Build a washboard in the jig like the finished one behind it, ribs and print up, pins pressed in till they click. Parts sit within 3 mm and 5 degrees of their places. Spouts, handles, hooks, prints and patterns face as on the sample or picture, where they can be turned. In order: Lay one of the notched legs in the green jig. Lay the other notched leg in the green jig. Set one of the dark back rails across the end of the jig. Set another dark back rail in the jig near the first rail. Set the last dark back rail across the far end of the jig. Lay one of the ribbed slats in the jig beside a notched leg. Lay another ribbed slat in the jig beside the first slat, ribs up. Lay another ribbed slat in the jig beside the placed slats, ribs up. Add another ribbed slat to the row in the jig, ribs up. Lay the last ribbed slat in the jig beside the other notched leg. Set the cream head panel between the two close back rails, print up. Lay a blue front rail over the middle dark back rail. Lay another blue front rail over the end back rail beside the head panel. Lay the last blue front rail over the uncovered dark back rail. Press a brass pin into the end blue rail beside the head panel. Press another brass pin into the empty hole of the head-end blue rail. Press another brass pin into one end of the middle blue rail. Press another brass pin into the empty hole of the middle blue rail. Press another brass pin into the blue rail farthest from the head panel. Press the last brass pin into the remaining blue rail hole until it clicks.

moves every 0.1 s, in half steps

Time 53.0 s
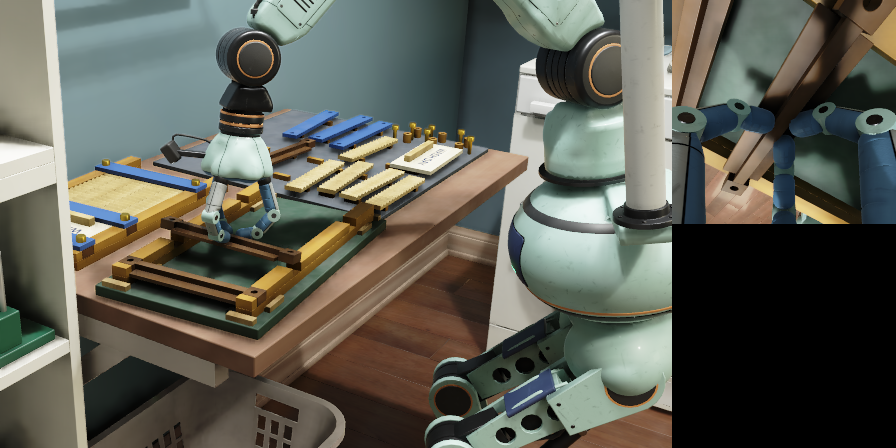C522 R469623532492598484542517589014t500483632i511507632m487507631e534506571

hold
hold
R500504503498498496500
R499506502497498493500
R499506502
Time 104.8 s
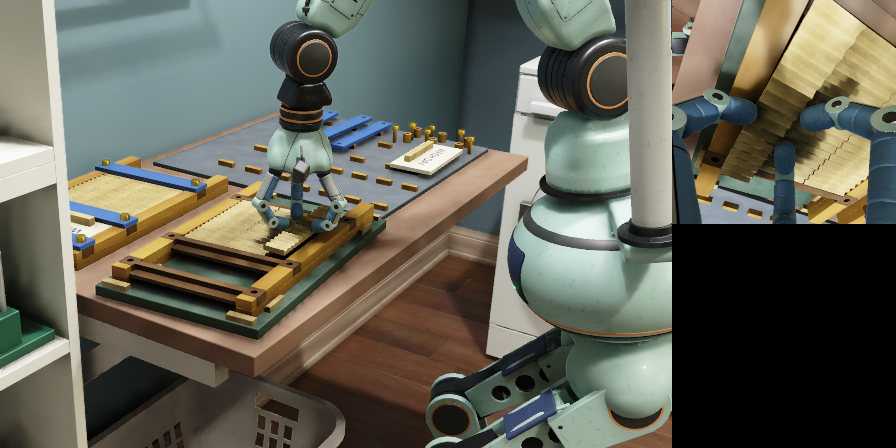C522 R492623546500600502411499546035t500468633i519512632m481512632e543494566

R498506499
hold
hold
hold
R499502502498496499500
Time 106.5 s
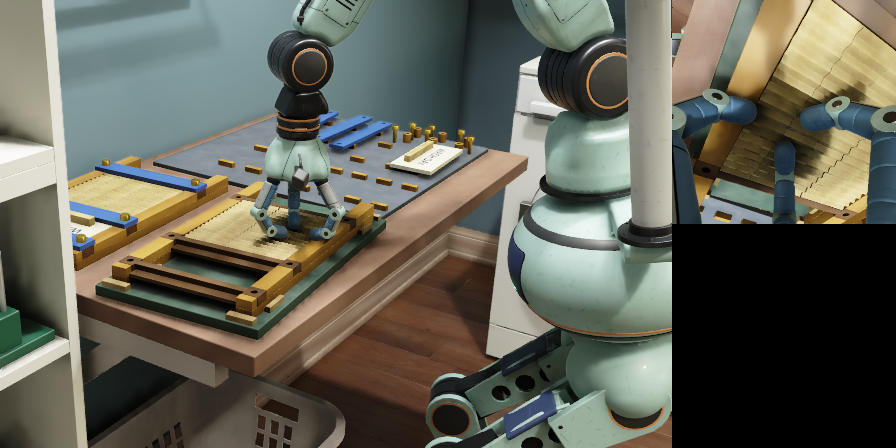C522 R491626546500600499410500543037t500467634i520512632m480512632e541495565

R505484511t500501502i499498500m502498500
R516484536t500503497i499499500m501499500
R529488564t500506494i496497499m503497499
R540492589t500505496i498498500m502498500
R548494609500502500500t500502499i500499500m500500501
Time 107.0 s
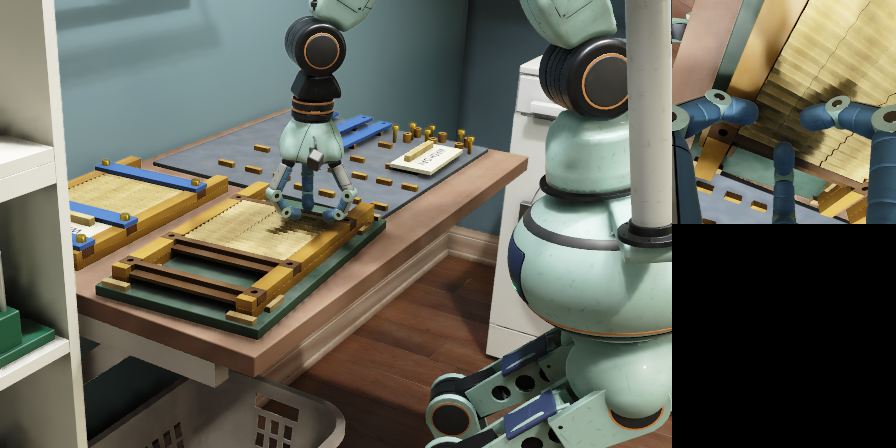C522 R497622559500600499410500543034t500470633i519511632m480511632e547490572

R553498617t500502499i497498500m504498500
R554500618501502498500t500506500i499500501m501500501
R554500615t500507500
R554500618503502500500t500506500
R553500620t500501499i498499499m502499499
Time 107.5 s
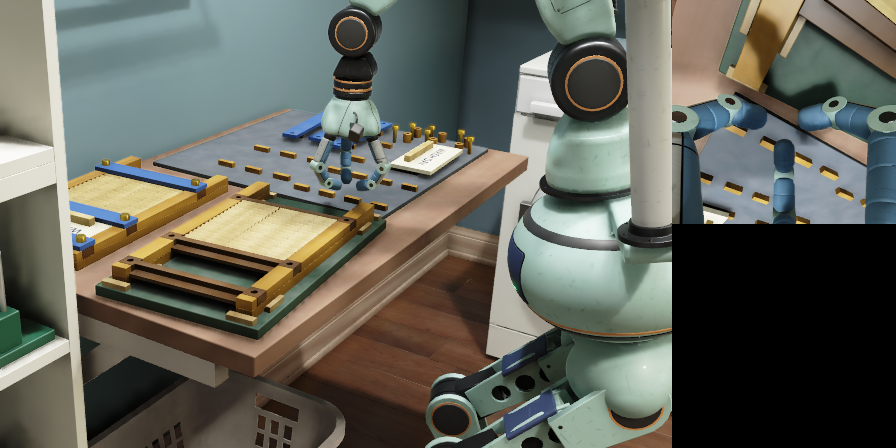C522 R512622591500600498411500545027t500477633i518510633m482511633e556486582

R554500618t500501499i497498498m503498498
R556500619t500501500i501500500m499500500
R555500621504502498500
R553500620i502501501m498501501
R553500620501502498500
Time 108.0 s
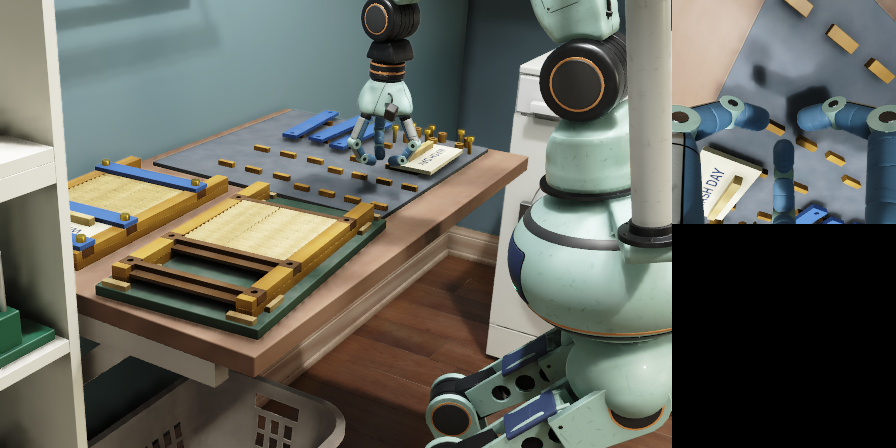C522 R525622620500600499411500546026t500478632i518510632m482510632e559486592

R554502618501502498500
R554502618503502500500
R550502613
R549504608
R540508589502502497500
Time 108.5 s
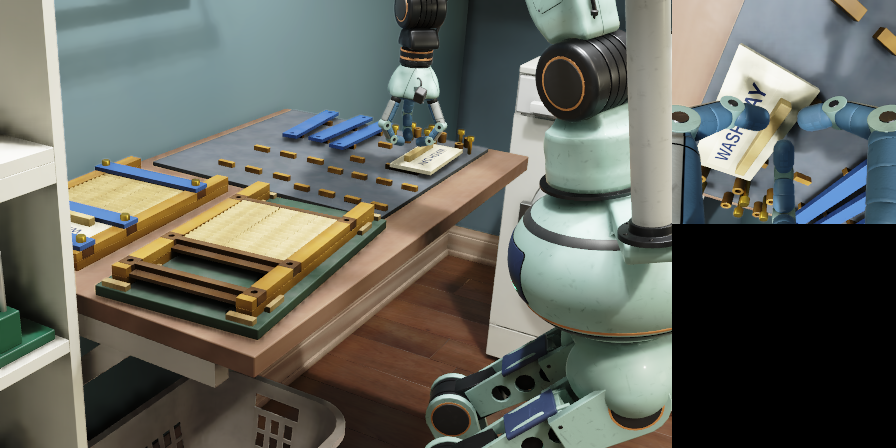C522 R541622653499600499412500547026t500479633i518510632m482510632e561490608

R528510565
R515510535
R505510513
hold
hold
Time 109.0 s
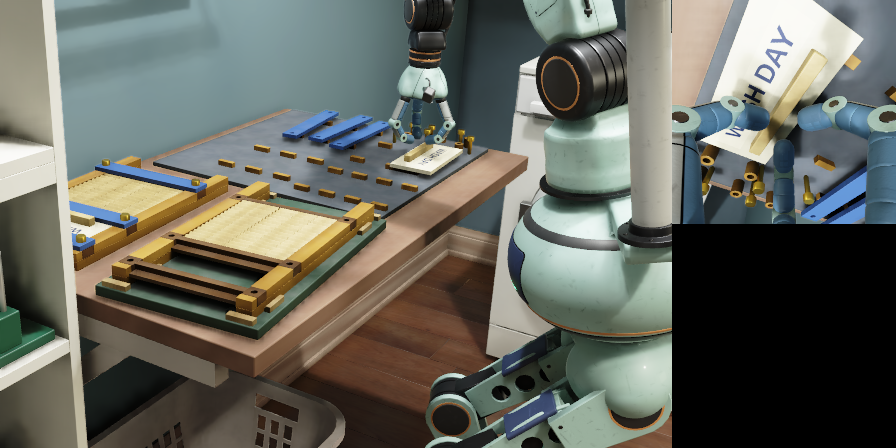C522 R545625663500600500412500548026t500479633i518510632m482510632e561493614

hold
R498512499
R497524500
R497528500
R499524502t500505500i496498500m504498500
